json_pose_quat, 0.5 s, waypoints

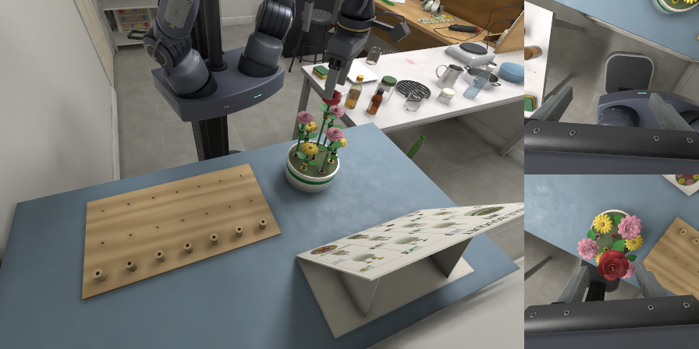R 537 13 320, -1 1 -100, 34 -94 -2, 65. L 296 193 351, 0 0 -100, 0 -100 0, 110. Camera 863 -456 632, -49 41 -76, 59 81 6
{"right": {"position": [0.537, 0.013, 0.320], "rotation": [0.008, -0.985, -0.174, 0.002], "gripper": 0.065}, "left": {"position": [0.296, 0.193, 0.351], "rotation": [0.000, -1.000, 0.000, 0.001], "gripper": 0.110}}

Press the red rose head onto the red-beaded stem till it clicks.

{"right": {"position": [0.517, 0.001, 0.356], "rotation": [0.001, -0.985, -0.174, 0.001], "gripper": 0.105}, "left": {"position": [0.297, 0.193, 0.351], "rotation": [0.001, -1.000, 0.000, 0.001]}}
